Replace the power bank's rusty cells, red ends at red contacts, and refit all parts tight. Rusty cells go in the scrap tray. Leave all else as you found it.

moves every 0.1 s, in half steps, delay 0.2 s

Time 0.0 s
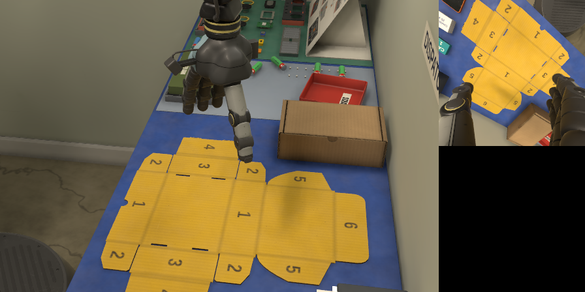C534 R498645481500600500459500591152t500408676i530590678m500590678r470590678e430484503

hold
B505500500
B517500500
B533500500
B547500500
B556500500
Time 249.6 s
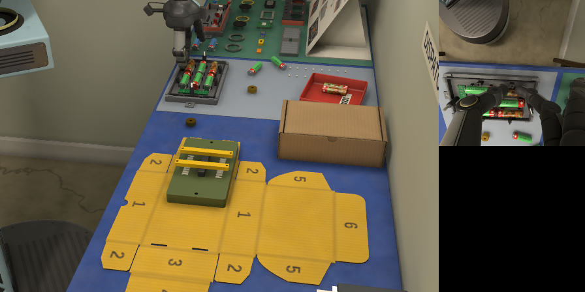C534 R472687631500600500515500599012t500481676i530621660m500517678r470621660e455516579

R516500497
R516496497t500499501i500503497
R518492497
R520490497i500503497
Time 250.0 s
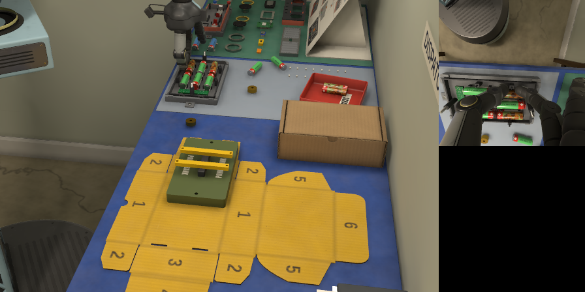C534 R473687631500600500516501599012t500481675i530620661m500517678r470621660e456516578

R522490497t500498501i500503497
R520492497i500506494
R516492497t500499500
R514490497
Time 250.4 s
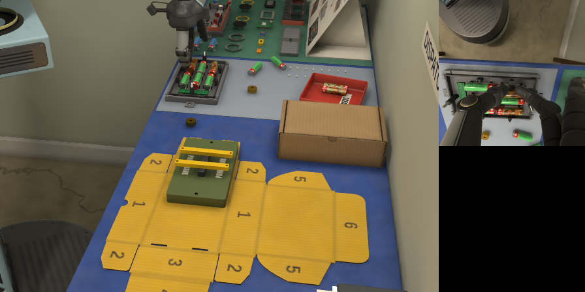C534 R476685631500600500516500599013t500480676i530618663m500517678r470621660e455516575

R516490497t500500499
R514490497t500501500
R514490497
R514492497
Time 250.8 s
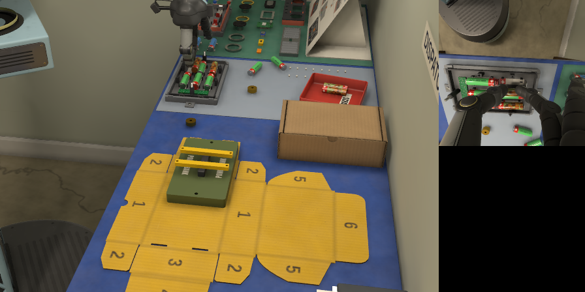C534 R477683630500600500516500599013t500480676i530619662m500517678r470621660e455515573

R514496499
hold
hold
Rt500499500
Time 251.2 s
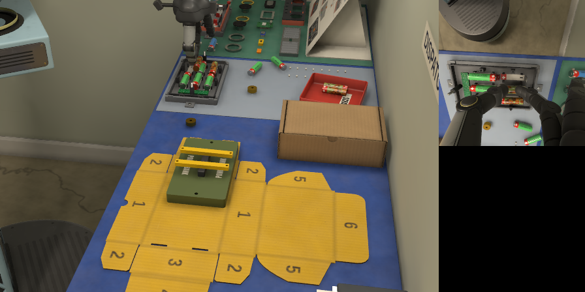C534 R480681630500600499516501599012t500481676i530619662m500517678r470621660e455515572

hold
hold
R502502500
Rt500499501
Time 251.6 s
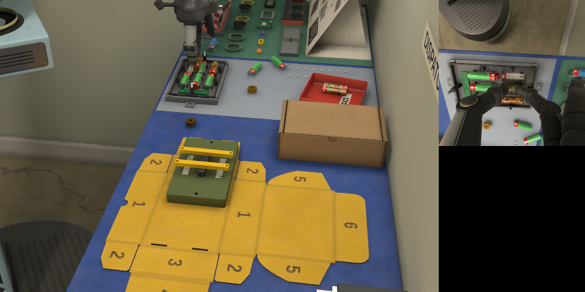C534 R480681630500600499516501599012t500481675i530619662m500517678r470621660e455515572

Rm500501500
hold
hold
R482506501502502500500
R466510504502504500500
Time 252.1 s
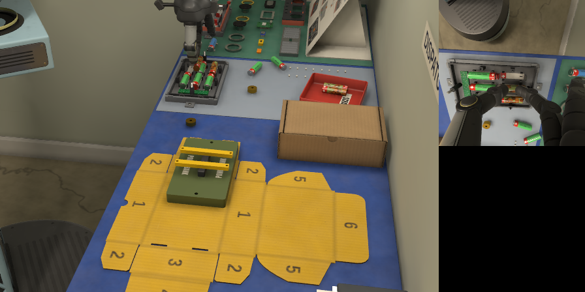C534 R480681630500600499515501599013t500481676i530619662m500517678r470621660e455515572

R458514506502504500500
R466516506500504500500
R480516501
R494514500
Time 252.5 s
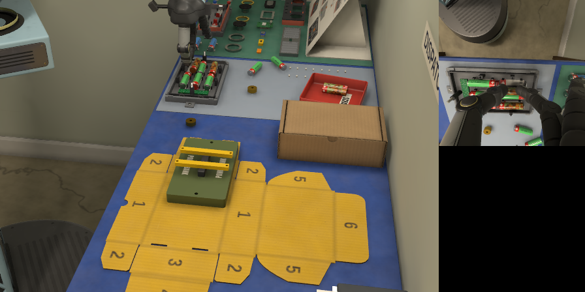C534 R474683631500600500518499598014t500480676i530619662m500518678r470621660e453513577

R506506500
R512502497
R514496497
R514496497
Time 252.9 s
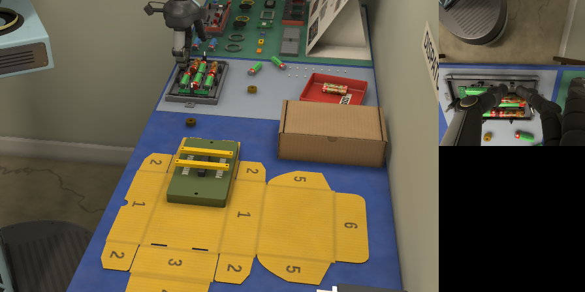C534 R473685631500600500519500598014t500480676i530619662m500518678r470621660e454514578

R512494497
R512494499
R512492499
R514494497
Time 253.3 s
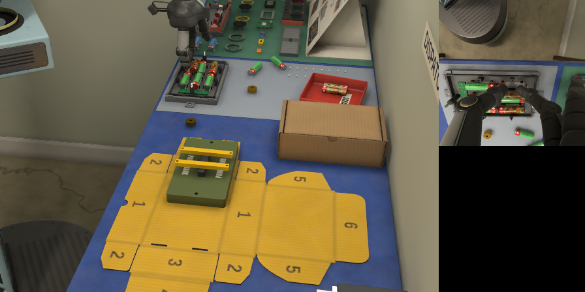C534 R476684630500600500519500598014t500480676i530619662m500518678r470621660e454515576

R514496497
R516498497500498500500
R520502497500496500500
R520504497502494500500
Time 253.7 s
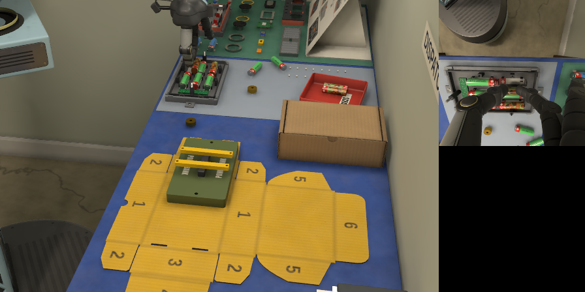C534 R478683630500600500519500598014t500481676i530619662m500518678r470621660e455515574

R514502497502494498500
R500500500
R488496503
R484496503500498500500
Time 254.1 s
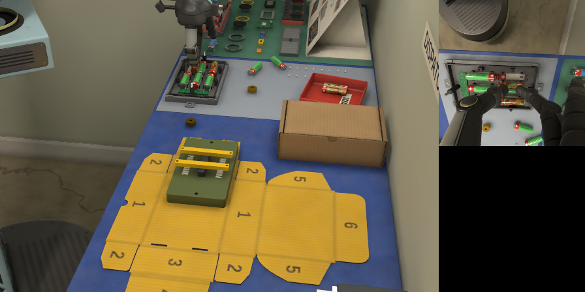C534 R480683630500600500516500599014t500481676i530619662m500518678r470621660e455515573

R490498500
hold
hold
hold
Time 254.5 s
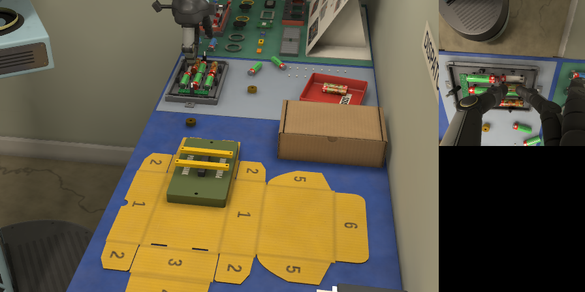C534 R478682630500600500515500599014t500480676i530619662m500518678r470621660e454514573

Rt500497500m500503500
R502498500t500494500m500507500
R504498500t500490500m500510500
R504498498t500489500m500511500e506504490
R504500498t500488500m500511500e506504492
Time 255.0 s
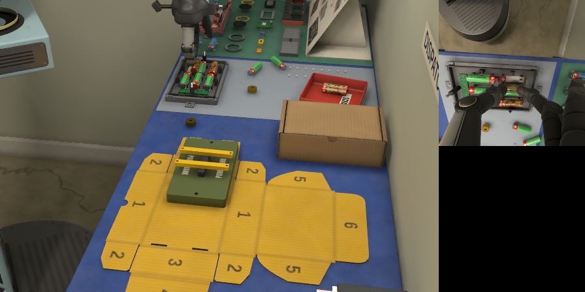C534 R478682630500600500515500599024t500475676i530619662m500523678r470621660e454514573

R504500498t500488500m500512500
R504500500t500487500m500512500
R504498500t500487500m500512500
Rt500489500m500510500
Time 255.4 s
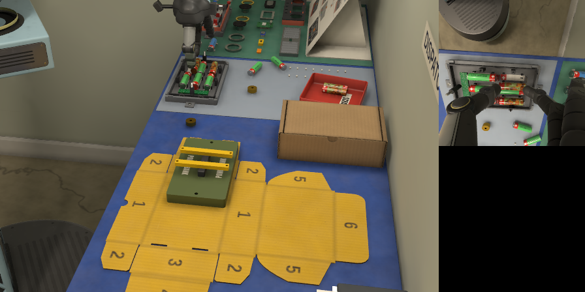C534 R479682630500600500515500599051t500462676i530619662m500537678r470621660e455515572

R504498500t500492499
hold
R504498498
R504500498t500499500
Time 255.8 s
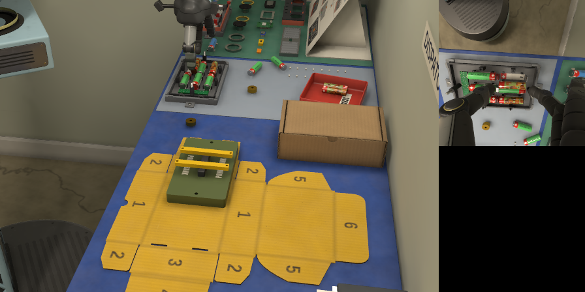C534 R480682630500600500515500599071t500452676i530619662m500546678r470621660e455515571

R504498498
R502500500
hold
hold
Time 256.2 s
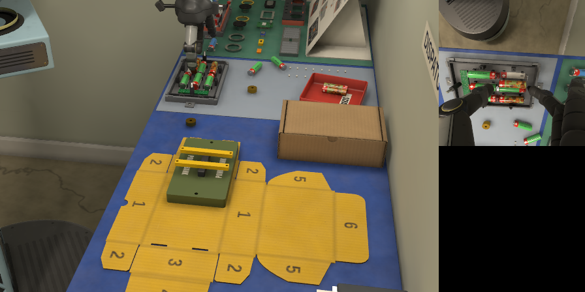C534 R480681629500600500515500599073t500451676i530619662m500546678r470621660e455515571

R502514498
R502526496
R500530498
R500524500
R500514500m500501500
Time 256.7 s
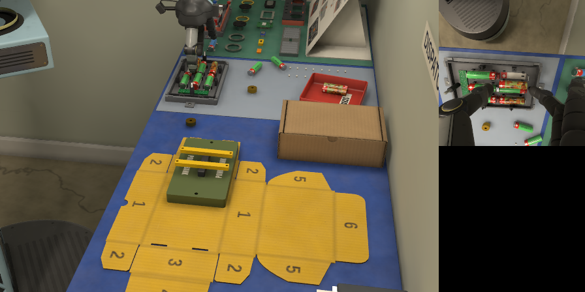C534 R481685629500600500515500599072t500451676i530619662m500546678r470621660e458517573

hold
hold
hold
hold
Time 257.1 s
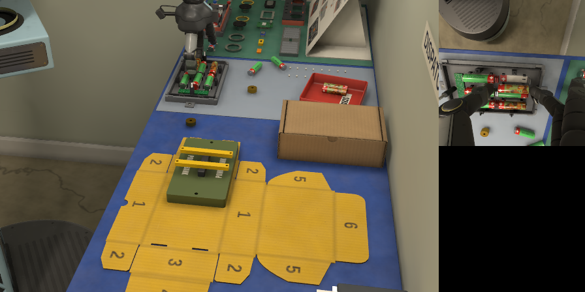C534 R480687629500600500515500599073t500451676i530619662m500547678r470621660e458518574

Rt500504500m500496500r500503497
Rt500505500m500495500
Rm500495500
Rt500505500m500495500
Rt500505500m500495500
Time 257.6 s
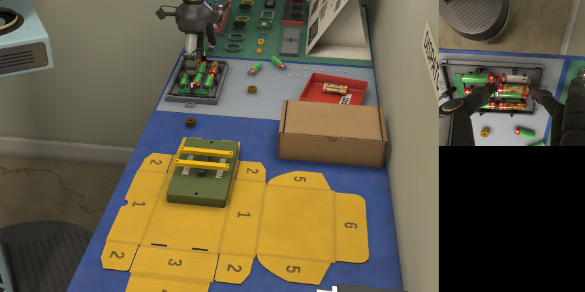C534 R480687629500600500515500599068t500452676i530619662m500543678r470621661e458518574

Rt500505500m500495500
Rt500505500
Rt500505500m500499500
Rt500504499i500505496m500494499r500503497
Rt500509498i500501499m500487497r500500499
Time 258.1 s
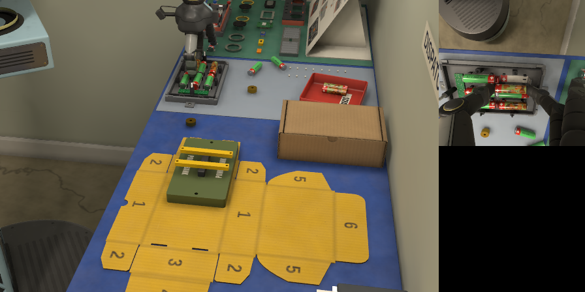C534 R480687629500600500516500599063t500453676i530619662m500539678r470620661e458518574

Rt500513498i500497503m500481496r500496503
Ri500493506m500483496r500494505
Rt500514498i500493505r500495504
Ri500493505m500484496r500496503
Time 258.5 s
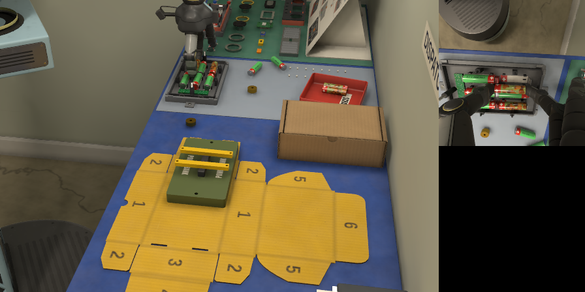C534 R480687629500600500516500599060t500453676i530617664m500536678r470613667e458518574

hold
Ri500499500r500497502
hold
R504496502
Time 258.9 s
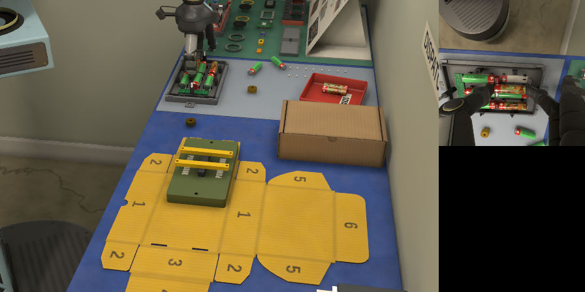C534 R480687629500600500515500599060t500453676i530606672m500536678r470609669e458518574

R504480502
R504462502i500505497r500499501
R506446498500496500500
R512444493500494500500
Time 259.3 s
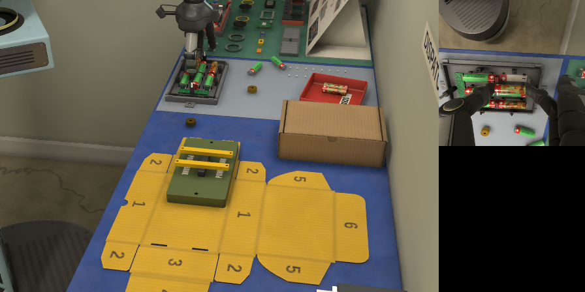C534 R481684629500600500515500599059t500454676i530603674m500536678r470608670e457516572

R533458486502486500500
R557478477502476500500e515514437
R586494464502462500500
R610500455504454500500
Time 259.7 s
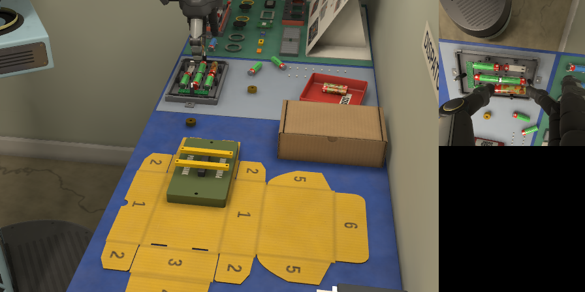C534 R487675627500600501506499600059t500454676i530608671m500536678r470606672e455514563

R622500450504450502500
R624500448504448502500
R624500450504448500500
R622500450504448500500e543580422
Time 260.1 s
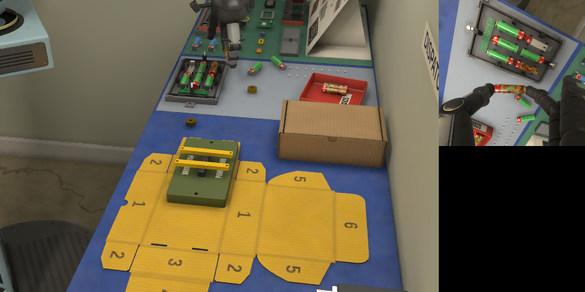C534 R510675617498600504472496596059t500454676i530608671m500536678r470606672e464526546

R624500452504448500500e543586432
R626502450504446502500
R624500452504446502500
R622500452504448502500
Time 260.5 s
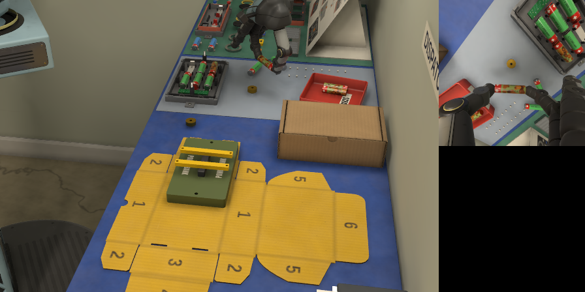C534 R534675608495600506439492579059t500454676i530608671m500536678r470606672e473543532

R622500453502448502500
R620502455502450502500
R606502461502454500500
R587504468500464500500e529568521
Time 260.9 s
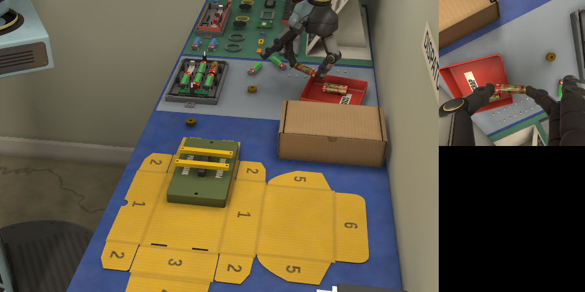C534 R559675598490599506416488552059t500454676i530608671m500536678r470606672e481561529

R555512480500476498500
R530520493498486498500
R512518497
hold
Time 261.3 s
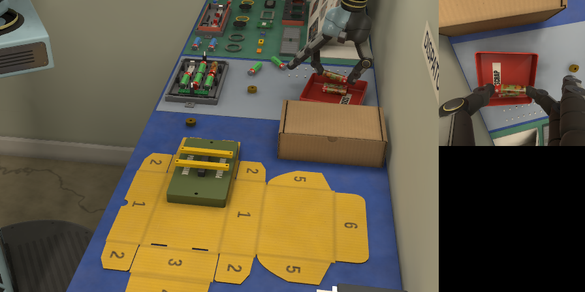C534 R571678592488599505407487535059t500454676i530608671m500536678r470606672e485573533

R500500502
hold
hold
hold
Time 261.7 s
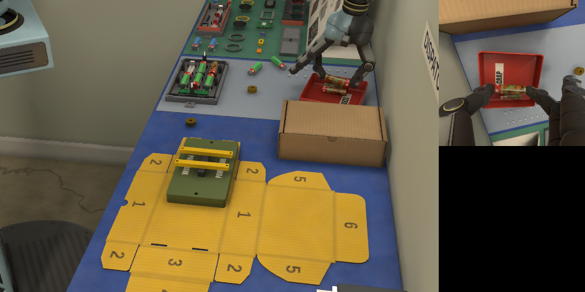C534 R572679592489599504407488535059t500454676i530608671m500536678r470606672e486573533

hold
R500498502
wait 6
R496514510
R495530518
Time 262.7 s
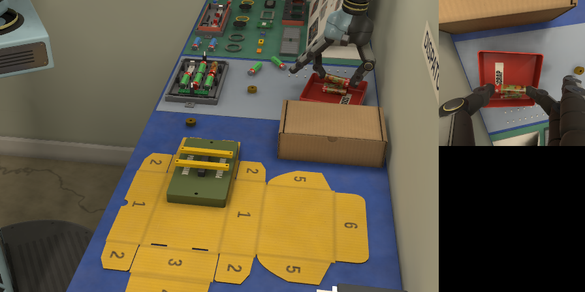C534 R572679593489599504407488535059t500454676i530608671m500536678r470606672e486573534

R495546518
R498548508
R498540500
R500528500
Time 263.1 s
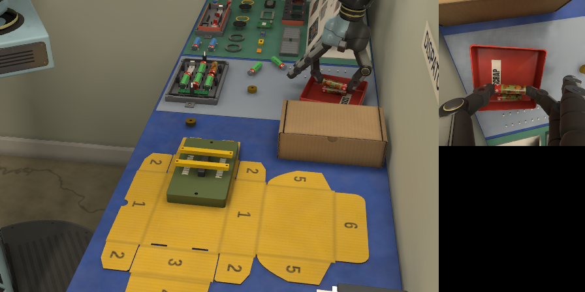C534 R571686596489599504407488535059t500454676i530608671m500536678r470606672e487577536

R500514500
hold
R498500500502500500500
hold
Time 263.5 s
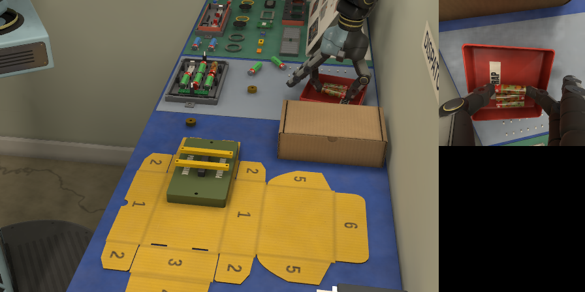C534 R571690595489599504407488535059t500454676i530608671m500537678r470606672e488579536

hold
R500500500t500507499m500491498
Rt500499500m500499500r500501500
Rm500501500
Rt500499500
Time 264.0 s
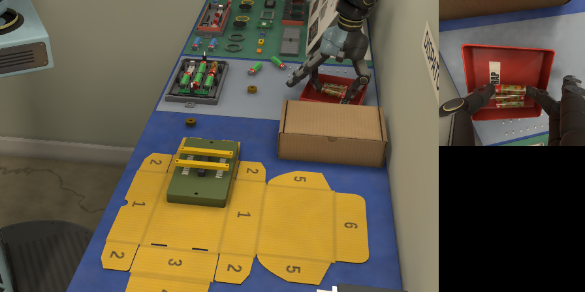C534 R571690596489599505407488535061t500454676i530608671m500538678r470606672e488579535

Rt500499500r500501500
Rt500498500m500501500
Rt500495500m500503500
Rt500495500r500499501
Rt500494500
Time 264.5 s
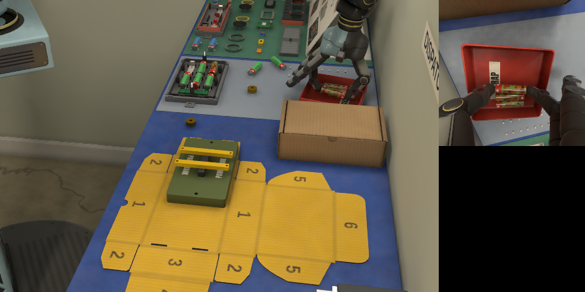C534 R571690596489599505407488535064t500452676i530608671m500540678r470606671e488579535

hold
Rt500496500
R500500500
R500488500
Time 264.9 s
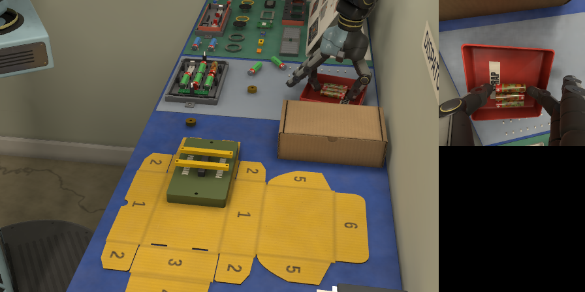C534 R571690596489599505407488535071t500448675i530608671m500542678r470606672e488578535

R500470500
R500452500t500501500i500506496m500502500r500506496
R498444500t500503500i500507495m500504500r500509494e492474494
R500452500t500505500r500514489
Rt500505500i500511491r500510492
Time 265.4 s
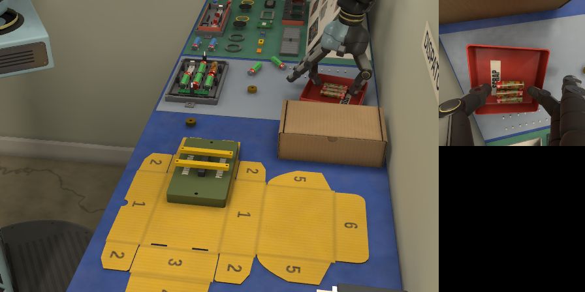C534 R571684595489599505407488535073t500447675i530610669m500542678r470608670e486574535

Rr500507495
Ri500509493r500506495
Ri500509492
R496498504500498500500t500502500i500506494m500498500r500507494
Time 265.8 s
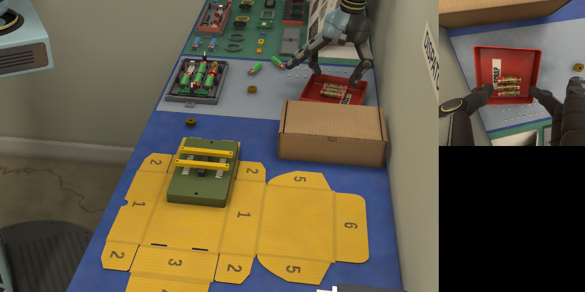C534 R571679595489599505407488535071t500451676i530617663m500545678r470617664e486573534

R485500519498490498500t500505500m500495500r500506495
R470500541498480496500t500508500m500491500
R451500568498466494500t500511500i500501499m500489500
R440500587500456494500t500512500m500488500e497476520
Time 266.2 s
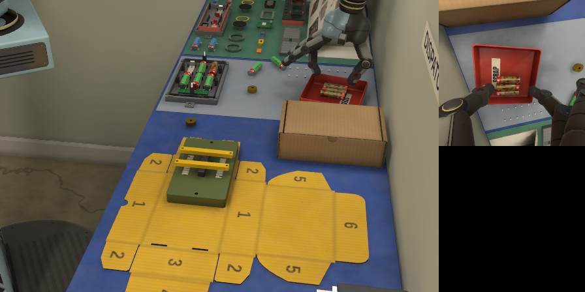C534 R569679598489599504406489531066t500454676i530624657m500543678r470624658e486571536

R428502599500448492500t500512500m500488500e499478524
R427502603500446492500t500512500m500488500e499480528
R423500604500446492500t500511500m500495500e499478532
R426502599502448494500t500505500m500495500e502484534
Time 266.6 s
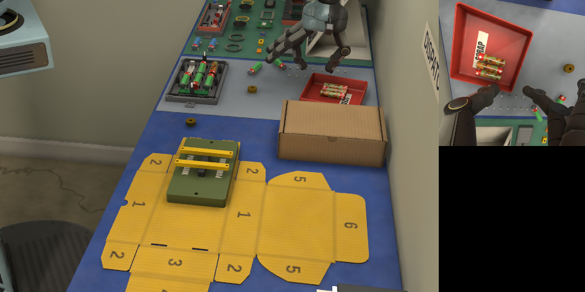C534 R557680615494600500400494500039t500466676i530624657m500529678r470624657e485566540

R436502587502454494500t500505500e501488532
R447502572502462496500t500502500i500499501m500495499e501494528
R464508548502476498500t500501500i500500501m500499500e503502518
R481516527502486498500t500502499m500497499e504508510
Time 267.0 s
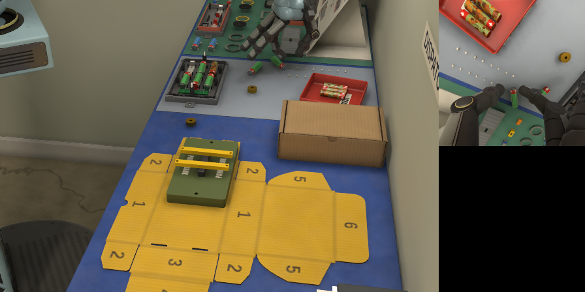C534 R544680634499600500406499467025t500474676i530624657m500523678r470625657e485563547

R494516508t500501500m500501500
hold
Rm500501501
hold
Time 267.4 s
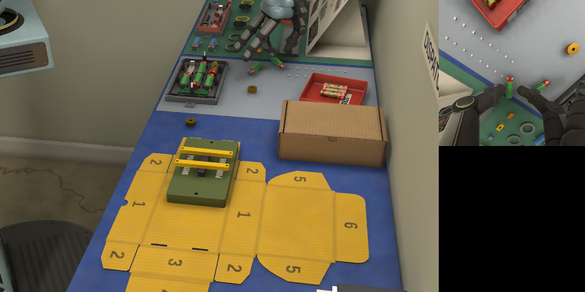C534 R540682639500600500409500458022t500476675i530625657m500521677r470625657e486564549

hold
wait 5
R506516502
R510532504500498500500
R510542504
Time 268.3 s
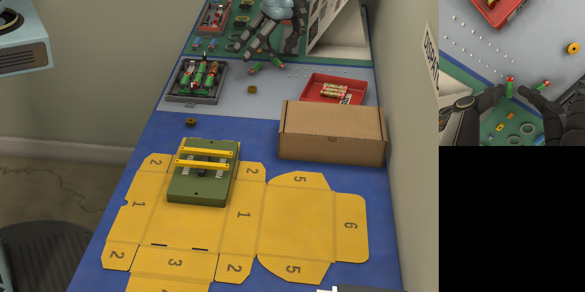C534 R540682639500600500409500458023t500476676i530624657m500522678r470625657e486565549

R504538504500498500500
R502530500
R500524500
R500514500
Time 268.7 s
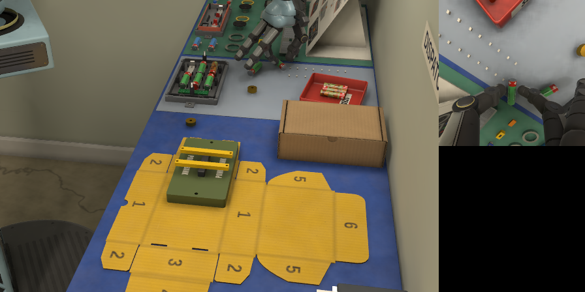C534 R541690640500600500410500457023t500476676i530624657m500522678r470625657e488570551

hold
hold
hold
R500502500
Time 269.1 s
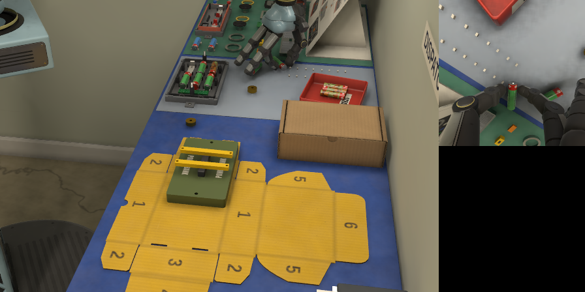C534 R542692639500600500410500457023t500476675i530624657m500522678r470625657e488570551

R500504500
hold
Rm500501500
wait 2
Rt500503500m500497500
Rt500504500m500496500
hold
Rt500504500m500495500
Rt500504500m500495500
Rt500504500m500495500
Rt500502499m500496498
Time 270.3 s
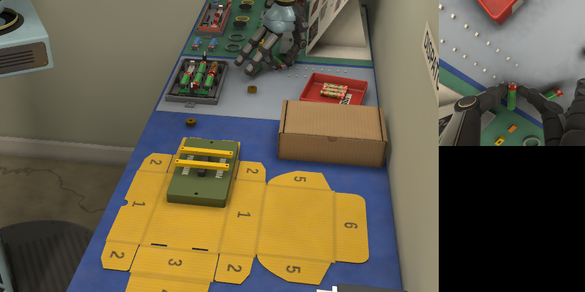C534 R542692640500600500410500457016t500479676i530624657m500519678r470625657e488570551

R500504500500498500500t500509496i500497503m500485494r500497502
Rt500515493i500493506m500475488r500493506
R498500498t500518492i500493506m500473487r500492506
R498488498i500492506r500492506e500498496
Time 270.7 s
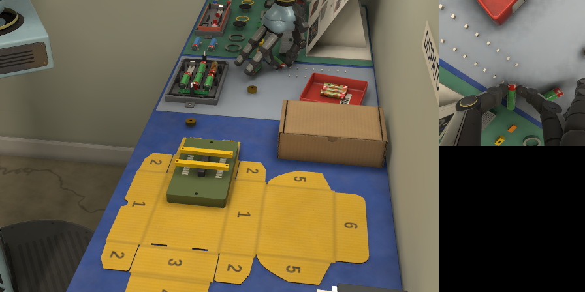C534 R542692640500600500410501456012t500481675i530623658m500516677r470623659e488570551

R500472500500502500500i500492506r500492506e496488494
R500446500i500492506r500492505e492474492
R496430500500502500500i500492505r500492505e488464491
R482430497500504502500i500492505r500492505
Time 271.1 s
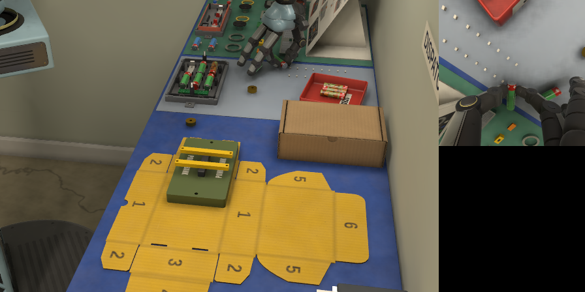C534 R542689639500600501410501457011t500481675i530613666m500516677r470613666e487568550

R462444492500510502500r500492505
R429468485500518500500i500493504r500492505
R401486478500526500500r500492504
R379498475500530500500e465436472
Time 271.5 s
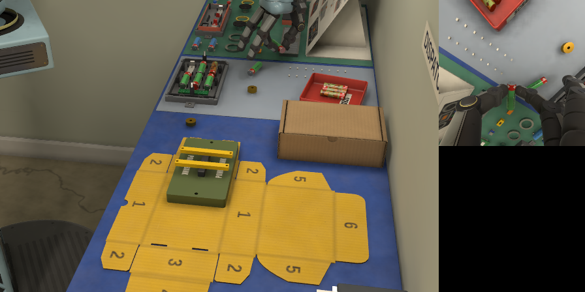C534 R537677638500600501408500461011t500481675i530605672m500516677r470603672e483558546

R371502472500534502500i500497501e463436474
R365502472500534502500i500497501r500497501e461434482
R365500472500536502500e460432490
R365500474500534502500i500496501e458434498
